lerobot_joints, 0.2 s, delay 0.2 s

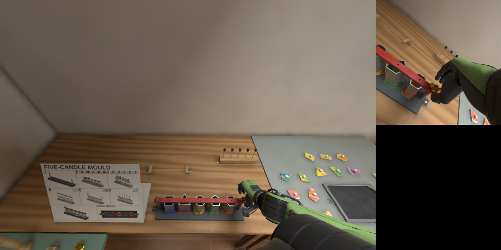R joints -46 55 125 -50 69, 281 -357 921, -1 -2 -100, 95 -32 0, 38, tips 15 21 124, 24 73 125, 6 73 126, -10 40 66. Torso joints 853. Base. Camera 126 -31 1613, 67 -27 -69, -37 -93 0
{"j1.pos": -46.5, "j2.pos": 55.5, "j3.pos": 125.4, "j4.pos": -50.1, "j5.pos": 68.9, "grip.pos": 39, "thumb_x.pos": 15.0, "thumb_y.pos": 20.6, "thumb_z.pos": 124.2, "index_x.pos": 23.5, "index_y.pos": 73.2, "index_z.pos": 125.1, "middle_x.pos": 6.3, "middle_y.pos": 73.3, "middle_z.pos": 125.5, "ring_x.pos": -9.9, "ring_y.pos": 40.3, "ring_z.pos": 66.0, "t1.pos": 852.7, "forward.pos": 0.0, "left.pos": 0.0, "turn_left.pos": 0.0}

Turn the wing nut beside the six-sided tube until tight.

{"j1.pos": -43.5, "j2.pos": 52.7, "j3.pos": 124.5, "j4.pos": -47.6, "j5.pos": 69.5, "grip.pos": 41, "thumb_x.pos": 15.0, "thumb_y.pos": 19.3, "thumb_z.pos": 124.2, "index_x.pos": 23.5, "index_y.pos": 74.3, "index_z.pos": 125.0, "middle_x.pos": 6.3, "middle_y.pos": 74.3, "middle_z.pos": 125.5, "ring_x.pos": -9.9, "ring_y.pos": 40.8, "ring_z.pos": 65.8, "t1.pos": 852.7, "forward.pos": 0.0, "left.pos": 0.0, "turn_left.pos": 0.0}
